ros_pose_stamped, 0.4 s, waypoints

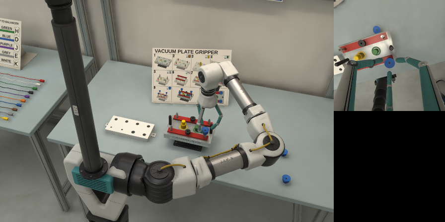R 502 -256 165, 0 0 -100, -73 -69 0, 45, tips 0 -29 199, 25 15 200, -25 15 199. Base. Camera -538 -441 1246, 69 24 -68, 31 -95 -2
pose: {position: {x: 0.5017, y: -0.2560, z: 0.1647}, orientation: {x: 0.919, y: -0.395, z: -0.001, w: 0.001}}
gripper: {position: 0.0450}
thumb: {thumb_x: 0.0000, thumb_y: -0.0288, thumb_z: 0.1990}
index: {index_x: 0.0247, index_y: 0.0148, index_z: 0.1999}
middle: {middle_x: -0.0250, middle_y: 0.0149, middle_z: 0.1995}
base: {forward: 0.0000, left: 0.0000, turn_left: 0.000}

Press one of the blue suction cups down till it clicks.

pose: {position: {x: 0.5011, y: -0.2561, z: 0.1525}, orientation: {x: 0.917, y: -0.398, z: -0.001, w: 0.001}}
gripper: {position: 0.0426}
thumb: {thumb_x: 0.0000, thumb_y: -0.0278, thumb_z: 0.2000}
index: {index_x: 0.0246, index_y: 0.0145, index_z: 0.2000}
middle: {middle_x: -0.0240, middle_y: 0.0139, middle_z: 0.1995}
